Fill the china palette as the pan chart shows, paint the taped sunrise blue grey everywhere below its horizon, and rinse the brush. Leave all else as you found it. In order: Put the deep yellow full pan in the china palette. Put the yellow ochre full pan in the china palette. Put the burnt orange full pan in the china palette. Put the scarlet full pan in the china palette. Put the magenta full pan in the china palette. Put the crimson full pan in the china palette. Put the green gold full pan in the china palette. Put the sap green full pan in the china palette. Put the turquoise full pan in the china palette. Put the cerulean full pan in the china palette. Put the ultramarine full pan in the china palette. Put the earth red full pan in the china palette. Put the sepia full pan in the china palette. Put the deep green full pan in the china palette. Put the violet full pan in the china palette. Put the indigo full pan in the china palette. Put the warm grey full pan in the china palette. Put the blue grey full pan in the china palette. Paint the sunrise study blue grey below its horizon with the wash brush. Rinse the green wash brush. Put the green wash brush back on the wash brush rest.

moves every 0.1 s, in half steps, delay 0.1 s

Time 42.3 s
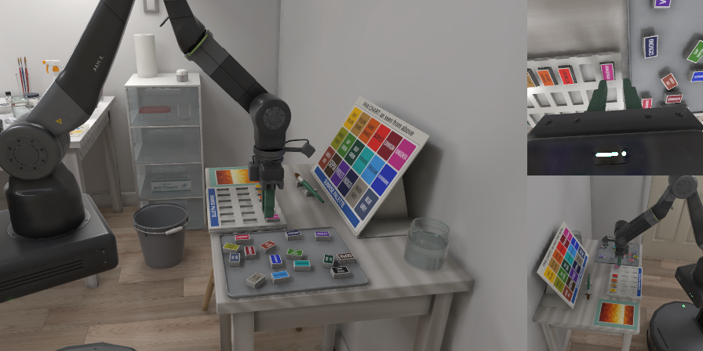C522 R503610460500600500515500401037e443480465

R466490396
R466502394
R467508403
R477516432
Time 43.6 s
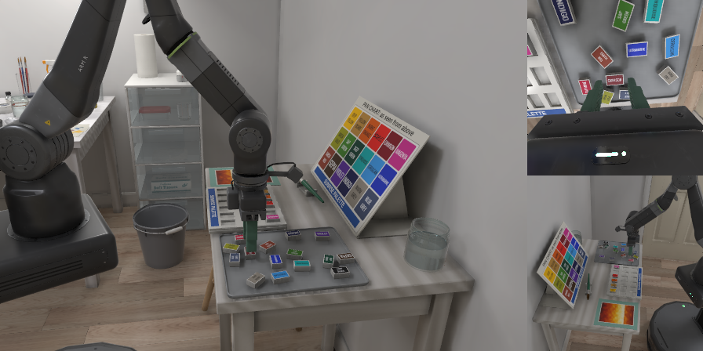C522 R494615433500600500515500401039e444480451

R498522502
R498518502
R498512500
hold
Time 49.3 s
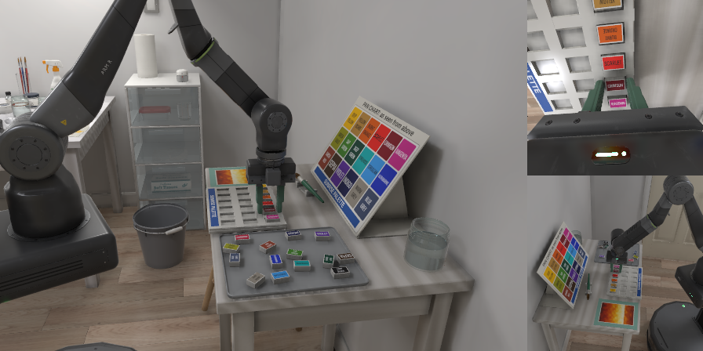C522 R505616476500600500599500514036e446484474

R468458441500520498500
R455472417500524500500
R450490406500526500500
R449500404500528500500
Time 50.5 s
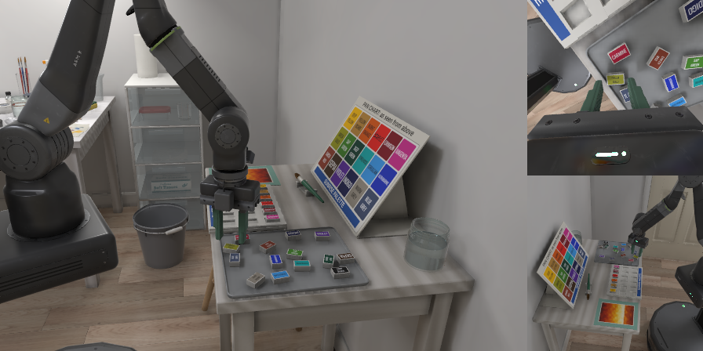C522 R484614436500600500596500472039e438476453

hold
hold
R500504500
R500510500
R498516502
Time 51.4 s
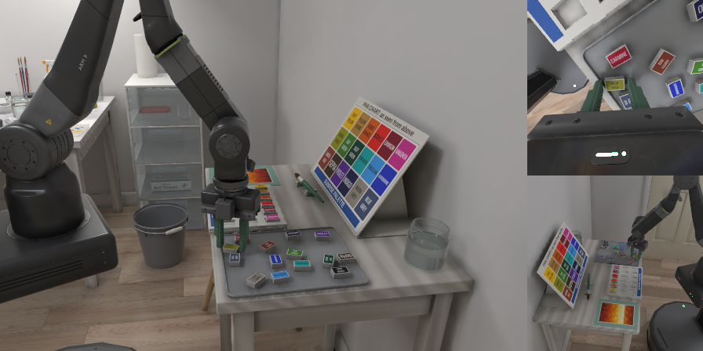C522 R485619437500600500596500472039e443479453

hold
R498500502
R498500502500500498487
hold
R498498500
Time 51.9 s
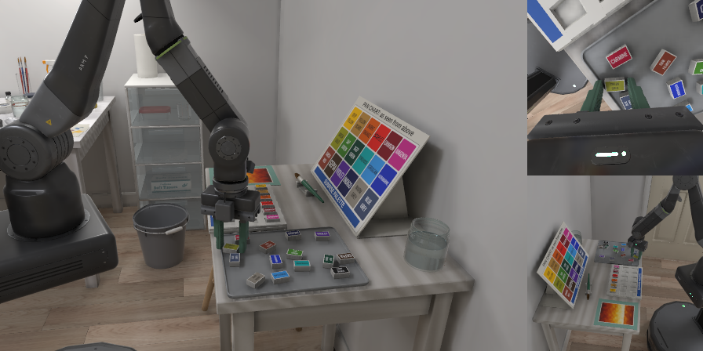C522 R485619437501600500596499472036e443479453

hold
R498496500
R498484502500500500496
R497470506
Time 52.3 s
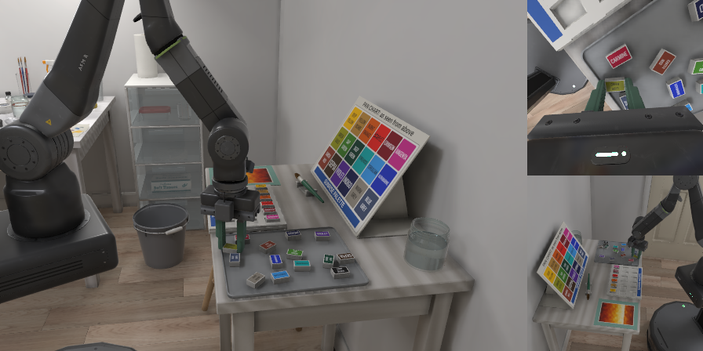C522 R485618437501600500596499472030e442479453

R498458526500494500500
R499454550500488500500
R501468579500484500500
R501486595500484500500
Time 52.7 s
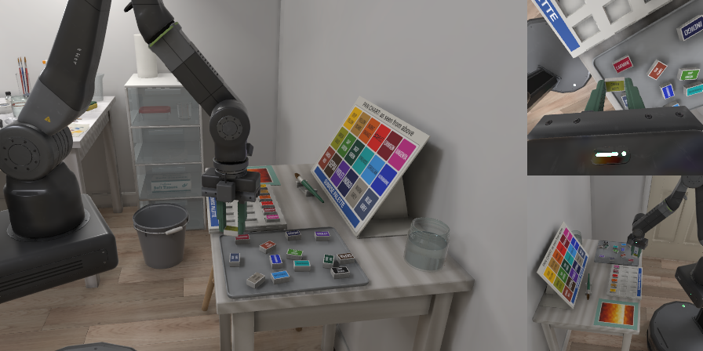C522 R485610446501600500598499479030e434474459

R502498603502484500500
R502500603502484500500
R502500603502484500500
R502498603500484500500
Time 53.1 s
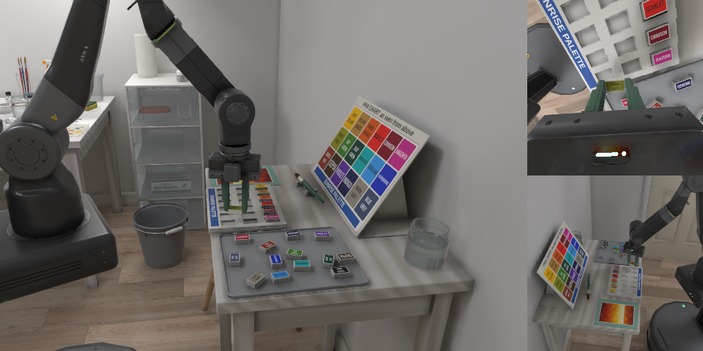C522 R486610468500600500600500491030e433475469

R502498603500484500500
R500500603502484500500
R502500603502484500500
R502500601502484500500
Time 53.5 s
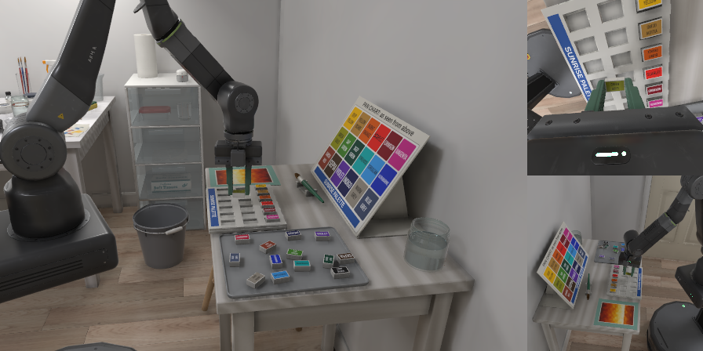C522 R486610490500600500600500503030e432477480

R501500599500484500500
R502504589500486498500
R502514561502490498500
R500518530502492500500
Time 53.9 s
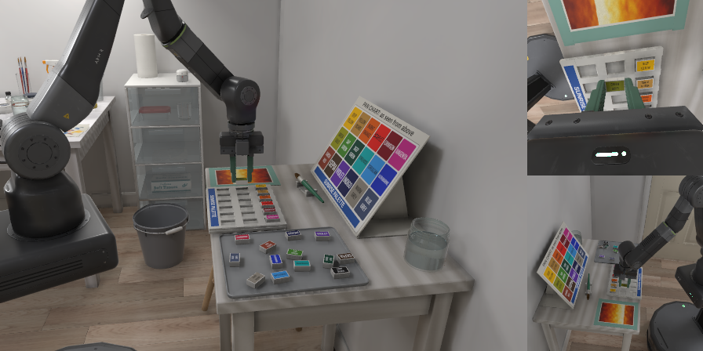C522 R487612509501600500599499513030e432480490

R499512510
hold
R498500500
hold
hold
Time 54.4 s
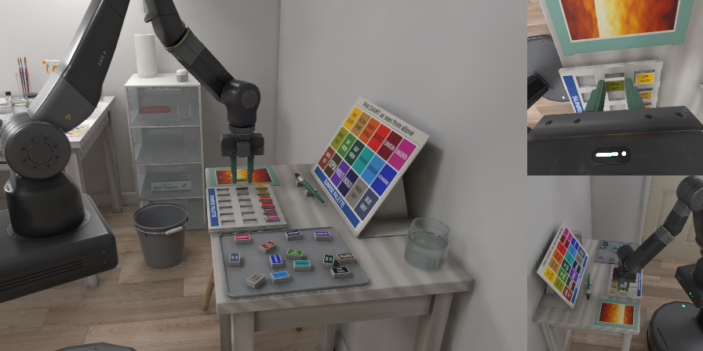C522 R487613510500600500599500515030e433481491

R498504498
R498510498
R500516498
R500518500
R498514500
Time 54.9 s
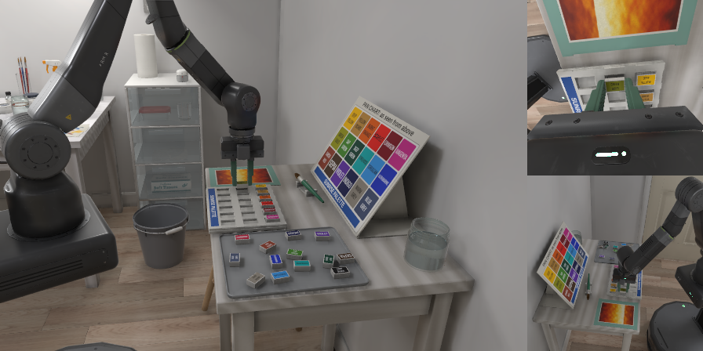C522 R487616510500600500599500515030e435483492

R498510500500498500510
R498506500500498500506
hold
hold
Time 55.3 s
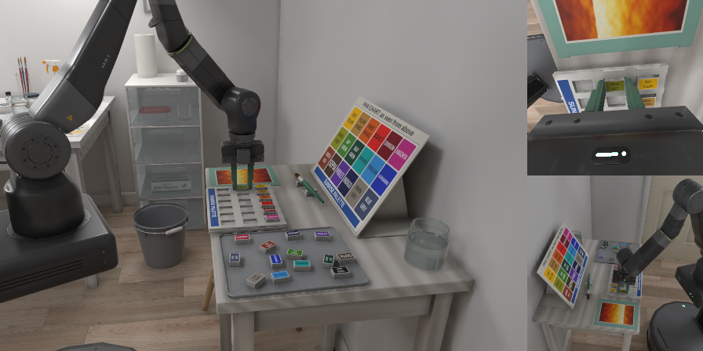C522 R487618510500600500599500516030e436484493

hold
hold
R498494498
R499480496500502500500
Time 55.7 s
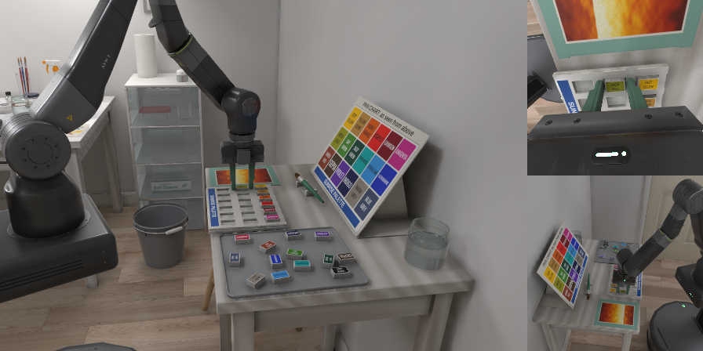C522 R487618510500600500599500516036e436484493

R501466490500504500503
R513458463500508500500
R525460433500512500500
R535474408500514500500
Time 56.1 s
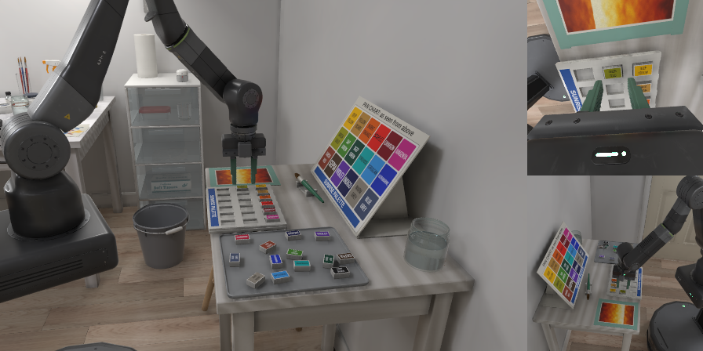C522 R490610503500600500599500510039e434480486

R538490398500514500500
R541500395500516500500
R539500392500516498500
R539498392500516498500
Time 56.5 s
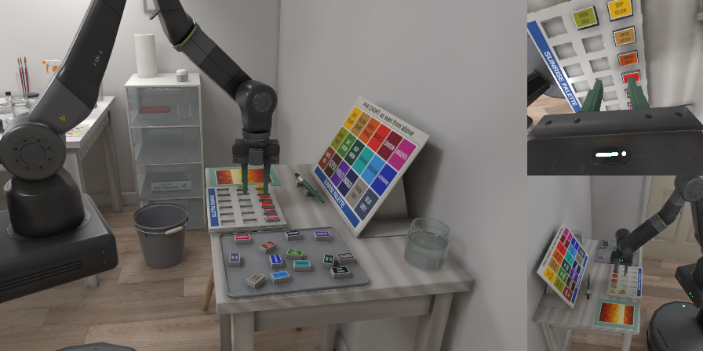C522 R499609481500600501600500499039e439479475

R539498394498514500500
R541500395498514500500
R541498395498514500500
R539498394500516500500
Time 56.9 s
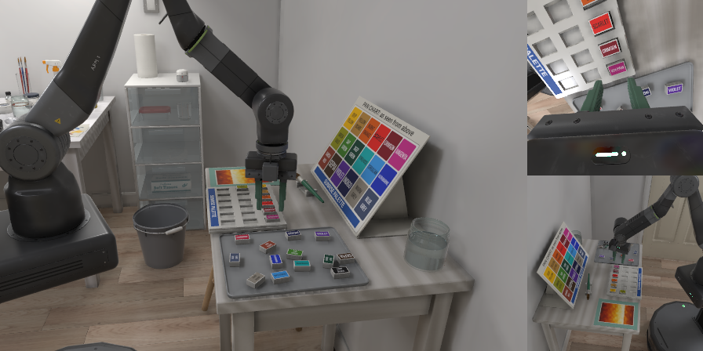C522 R507609458500600500599500488039e445482464

R538500396500516500500
R538502398498514500500
R535506406498514500500
R523516435498510498500
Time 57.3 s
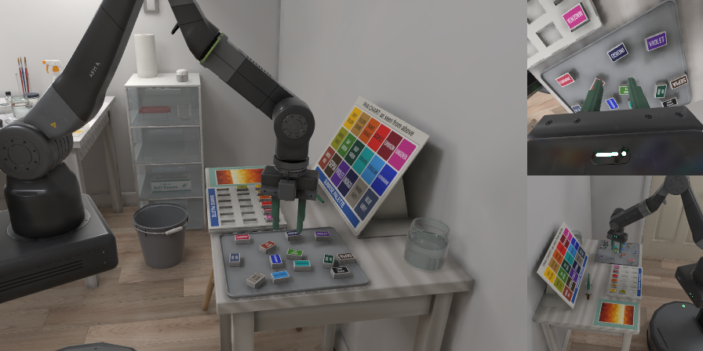C522 R516610436500600500597501477039e452486453

R511524467498506498500
R501516490
R498506498500502500500
hold
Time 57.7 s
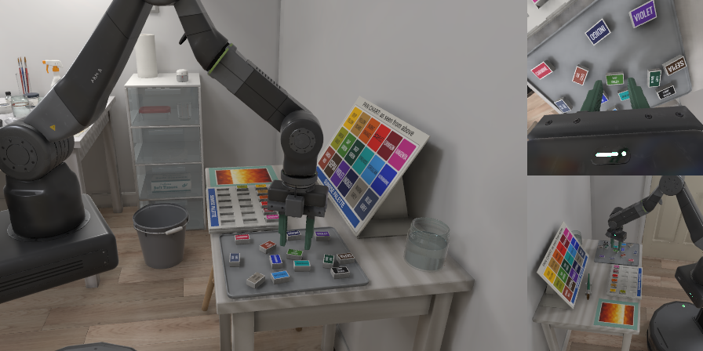C522 R517614432500600500597500474039e455489451

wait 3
R498498502
R497496504
hold
hold
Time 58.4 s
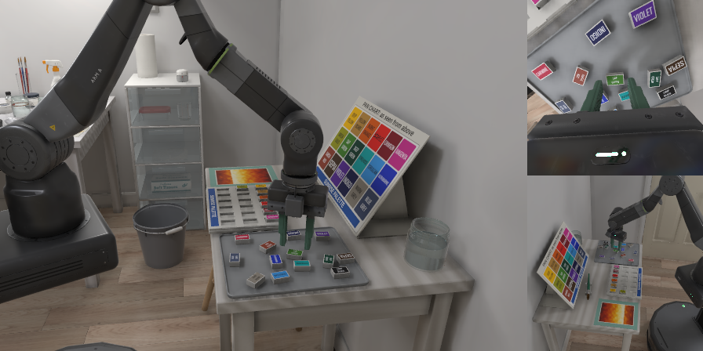C522 R518614432500600500597500474039e455489451

hold
R498504500
R498510500
R498518500
R498522500
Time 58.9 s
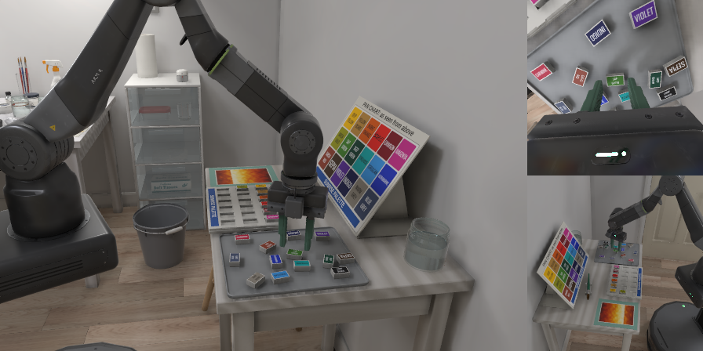C522 R518615432500600500597500474039e456490451

R496518499
R496512499
hold
hold
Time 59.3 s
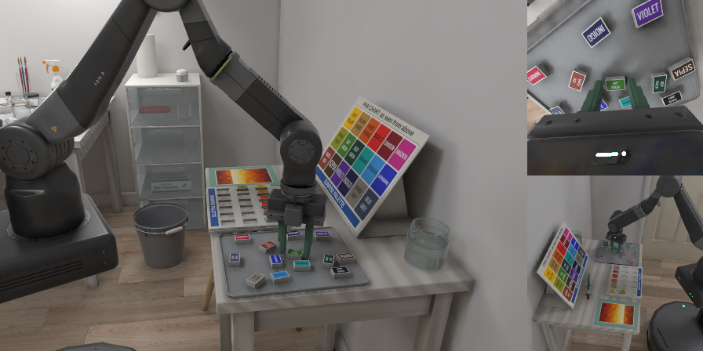C522 R517619432500600500597500474039e458492451

R500498502500500500487
hold
hold
hold
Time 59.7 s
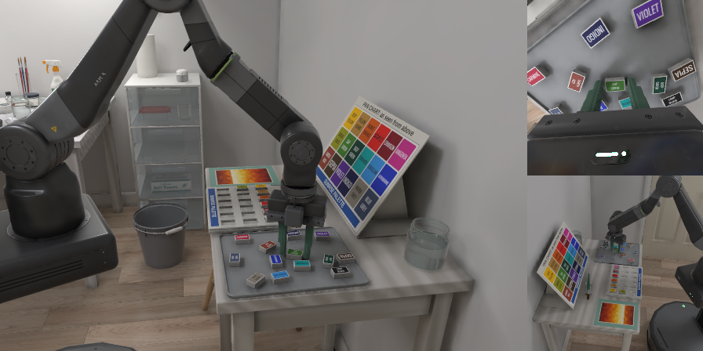C522 R518619432500600500597500474036e458492451

hold
hold
R496496499500500500496
R496484499
R495468503
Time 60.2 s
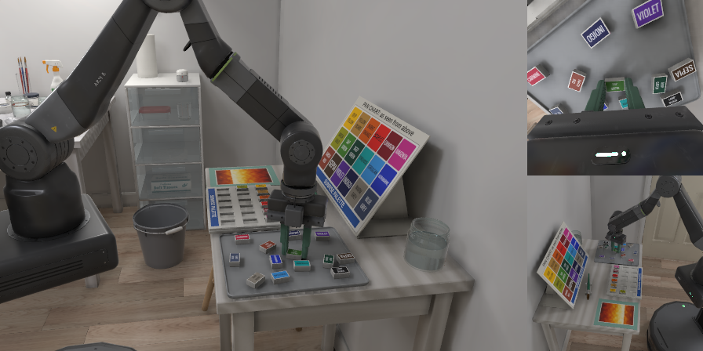C522 R517618432500600500597500474030e457491451

R489456525500494498500
R477454551500488500500
R467468576500484500500
R460488589500484500500
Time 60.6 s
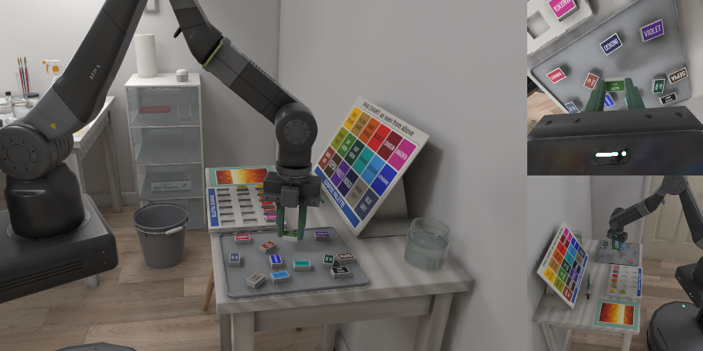C522 R514610442500600500598500481030e450485456

R457498595500486500500
R456498597500486500500
R456498597500484500500
R457498595500484500500
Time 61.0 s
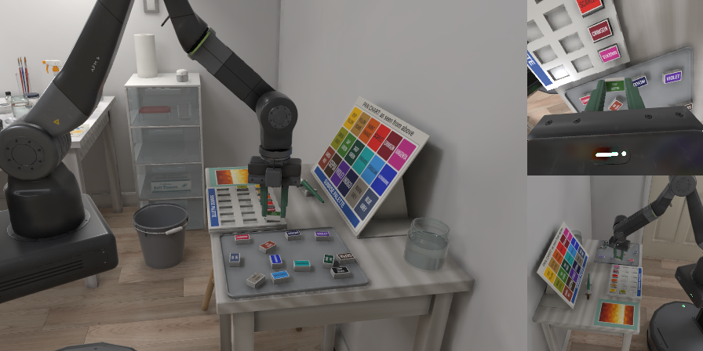C522 R505610462500600499600500492030e444481467

R457500595502484500500
R458498597502484500500
R456498597500484500500
R457498595500486500500
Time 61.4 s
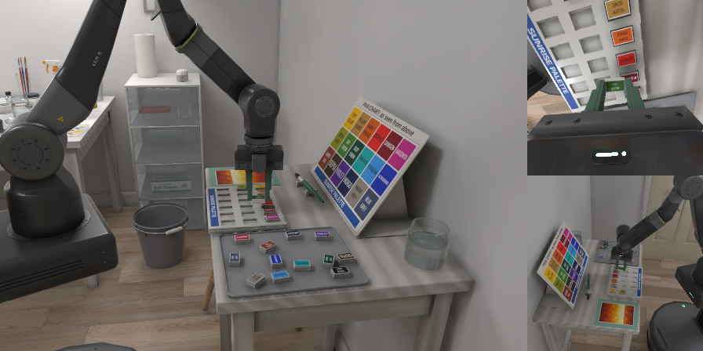C522 R496610483500600499600500504030e438479477

R459502591502486500500
R464506584502486500500
R474514559502490500500
R484518530500494500500
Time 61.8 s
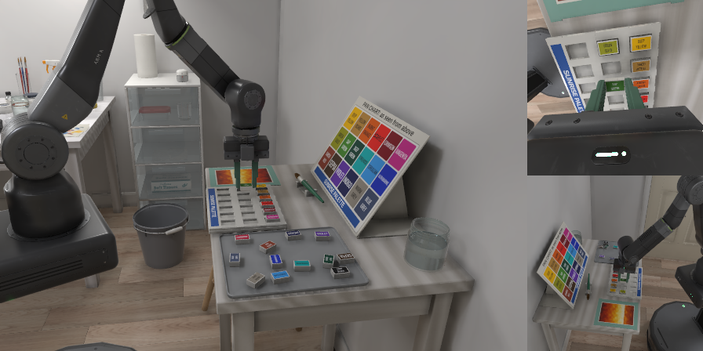C522 R489612500500600500599500513030e434479485

R493514509
R498504502502498500500
hold
R498498498500500500500
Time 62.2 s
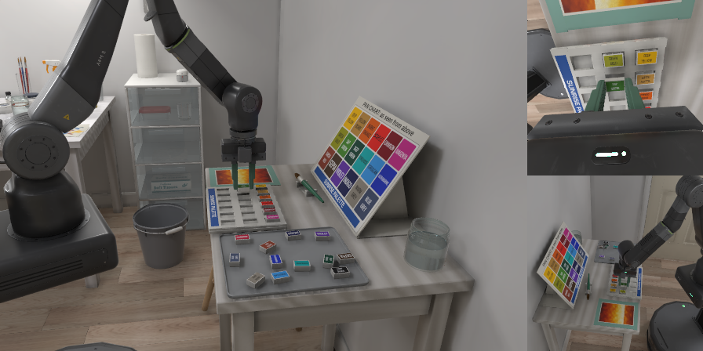C522 R488613501500600500599500515030e435480487

hold
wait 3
R500498498
hold
R500500498
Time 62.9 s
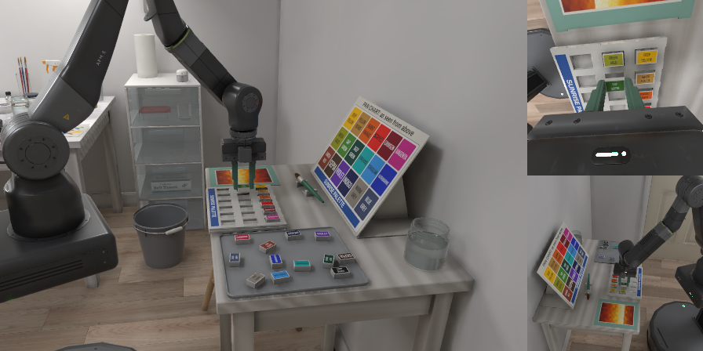C522 R488613501500600500599500515030e435480487

hold
hold
hold
R498504500
R498510500
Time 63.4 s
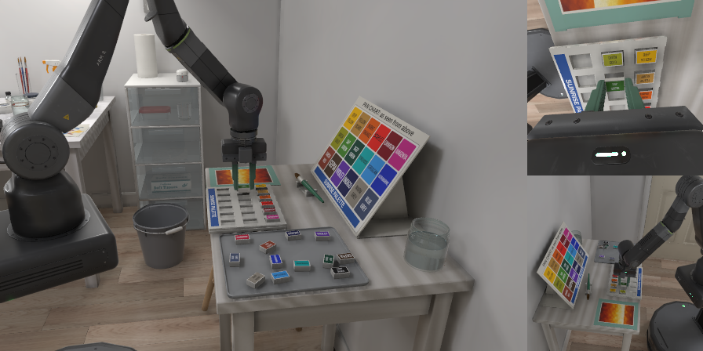C522 R488614501500600500599500515030e435481487

R498514500
R498516500
R498514500
R498512500500500500510
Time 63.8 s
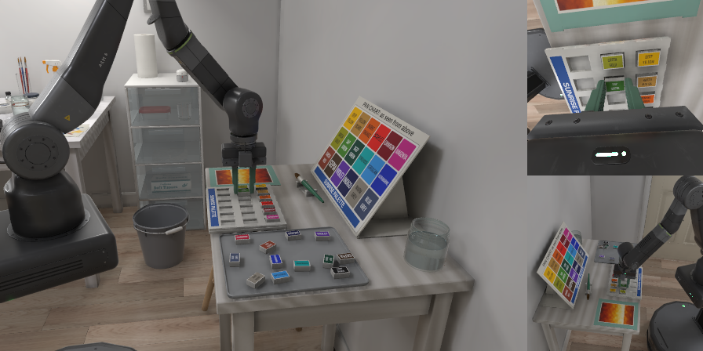C522 R488617501500600500599500515030e437482488

R498506500500500500506
hold
hold
R498496500
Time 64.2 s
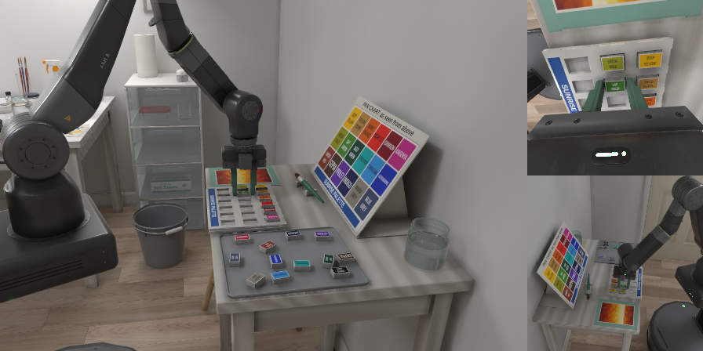C522 R488618501500600500599500515036e438483489

R498480498
R501464490500502500503
R513456461
R528460431500504500500
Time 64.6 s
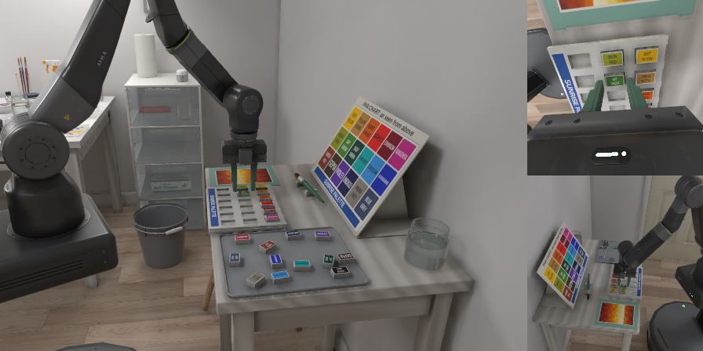C522 R490612498500600500599500514036e435480485

R537476408
R540492397500504500500
R543498393500504500500
R541498393500504498500
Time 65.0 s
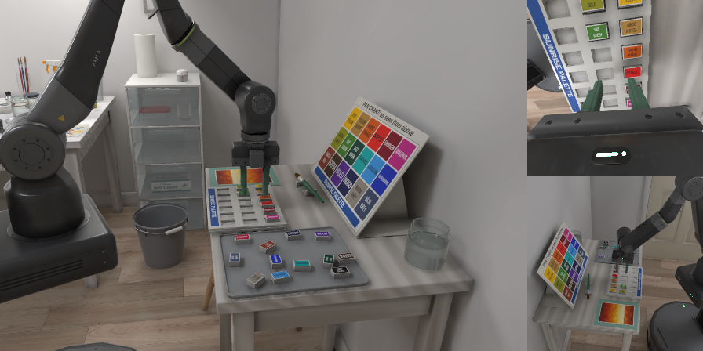C522 R498609477500600501599500511039e439479474

R541498393498504498500
R541498395498504500500
R541500395498504500500
R541500395500504500500
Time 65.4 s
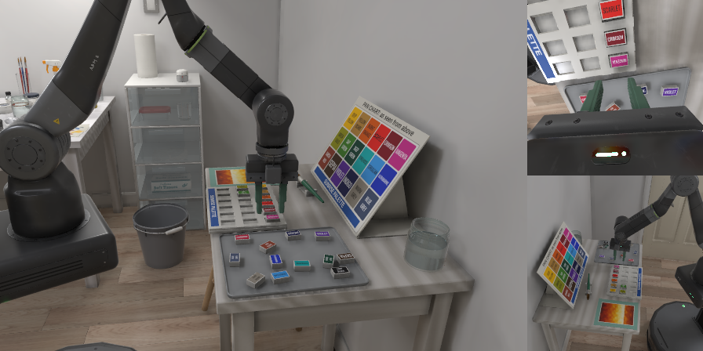C522 R507609454500600500600500508039e446482462

R541498395500506500500
R541498395
R538502396498504498500
R535506404498504500500
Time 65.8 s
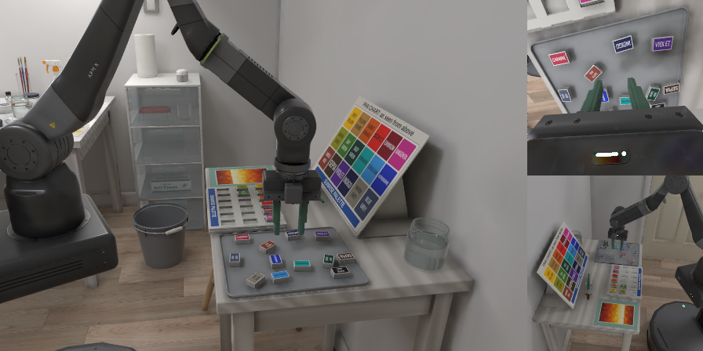C522 R516610432500600501600500505039e452486451

R525516435498504500500
R513524467
R504516488
R498506498
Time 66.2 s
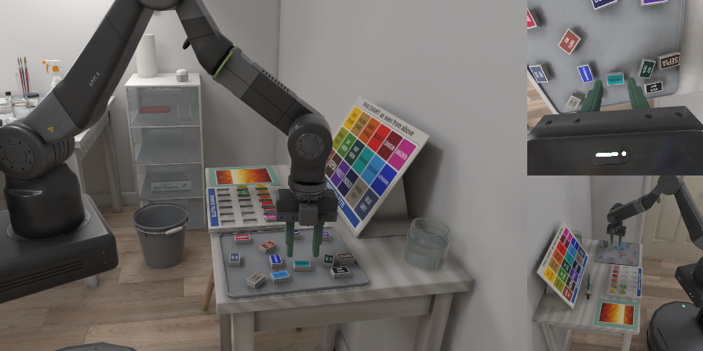C522 R520614422500600500600500503039e457491446

hold
hold
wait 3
R496496501
hold
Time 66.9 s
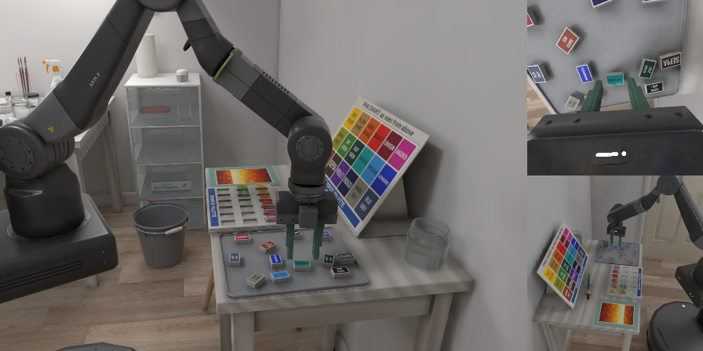C522 R520614422500600500600500503039e457491446

R498498502
hold
hold
R498502500
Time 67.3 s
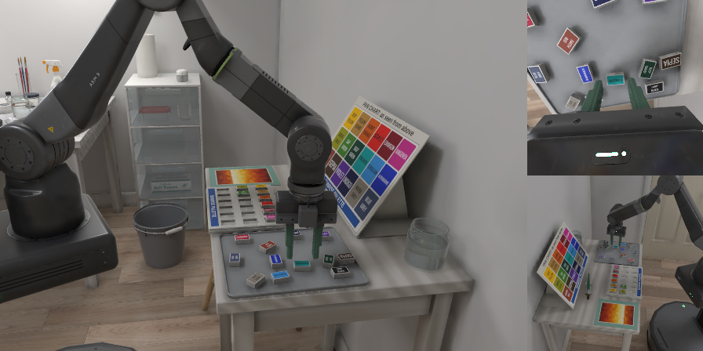C522 R520614422500600500600500503039e457491446

R498508500
R498516500
R498522502
R498520502
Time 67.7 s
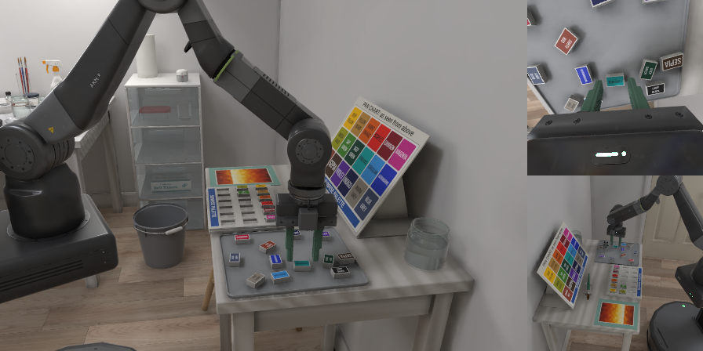C522 R520616422500600500600500503039e459493446

R498512502
R498504500
hold
hold
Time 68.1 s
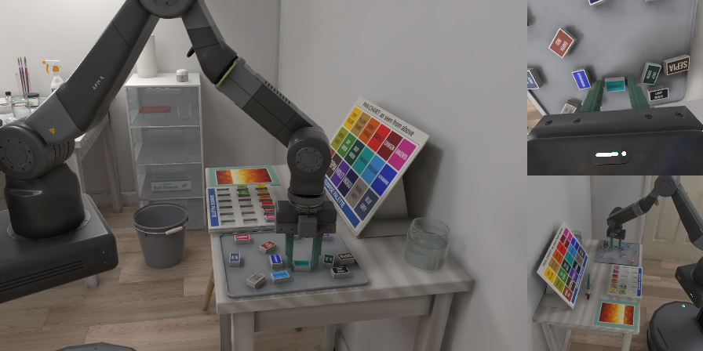C522 R520619422500600500600500503039e460494446

R498498500500500500487
hold
hold
hold
hold
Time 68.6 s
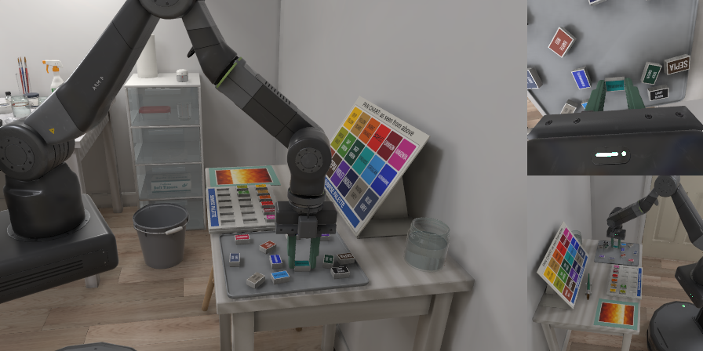C522 R520619422500600500600500503030e460494445

hold
R498494502500500498496
R498482502
R495468505
R484456526500498500500
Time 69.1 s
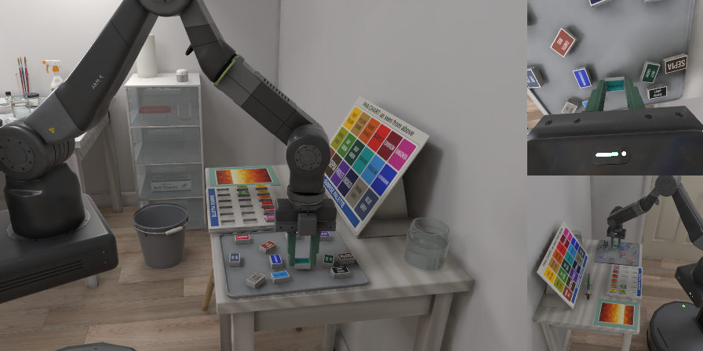C522 R520616423501600500600499503030e458492446

R470454554500496502500
R461468579500494500500
R455488593500494500500
R450498598500496500500
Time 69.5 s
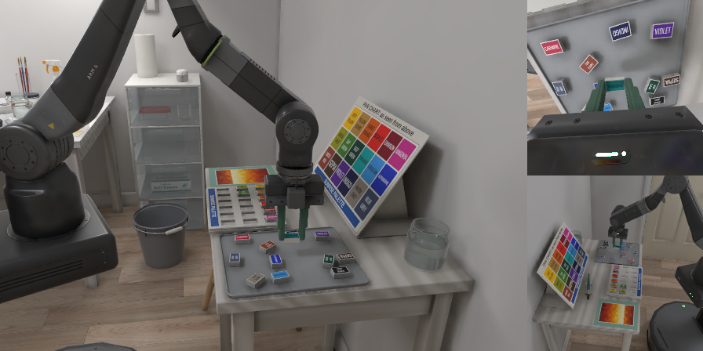C522 R513610438500600500600500507030e450484454

R450500598500496500500
R450500598502494500500
R450498598502494500500
R450498598500494500500
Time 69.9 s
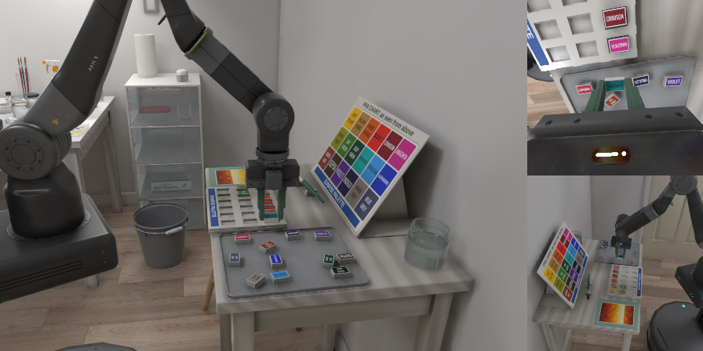C522 R503610459500600500599500510030e443480465

R452498598
R453502594502496500500
R456504587502494500500
R467512562
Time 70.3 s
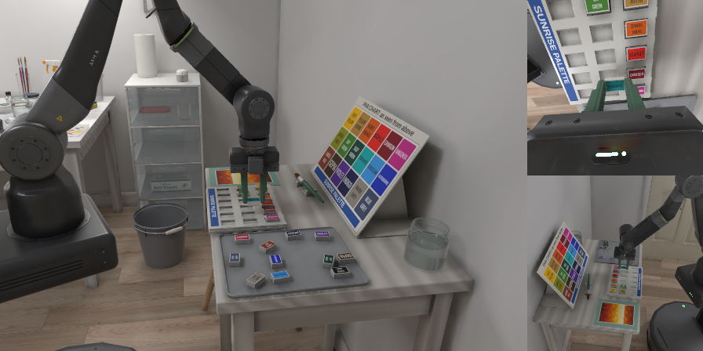C522 R493611479500600500599500514030e437478475

R483518534
R492516511
hold
hold
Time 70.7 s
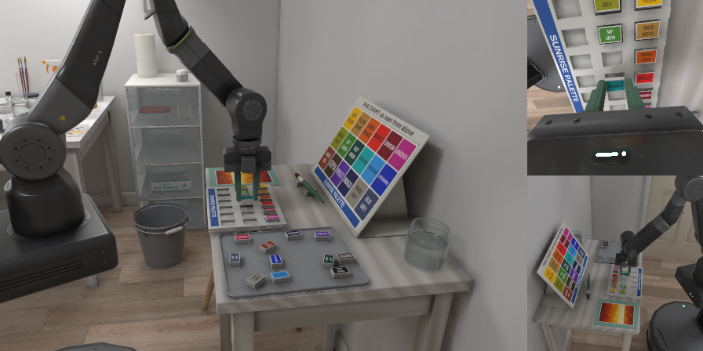C522 R491613483500600500599500515030e437479478

hold
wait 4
R498504498
R498512498
R498516500
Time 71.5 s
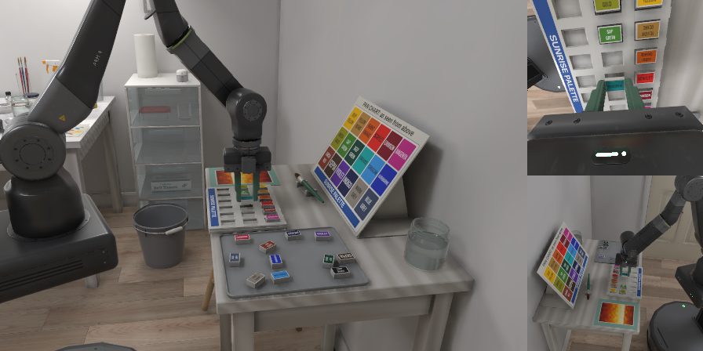C522 R491614483500600500599500515030e438480478

R498516500
R500514500
R500510500500500500510
R498504500500500500506
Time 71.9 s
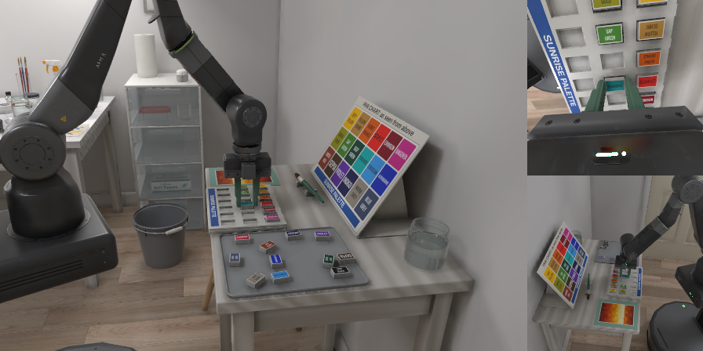C522 R491618483500600500599500515030e441482479

hold
hold
R498500500
hold
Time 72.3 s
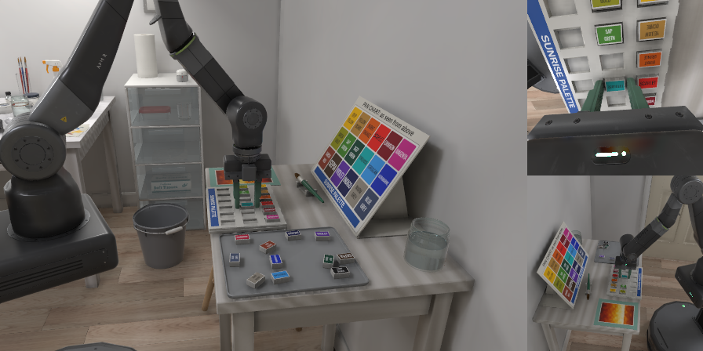C522 R491618483500600500599500515036e441482479

R498496500
R498484498500502500500
R499472496500506500492
R502460482500518500500
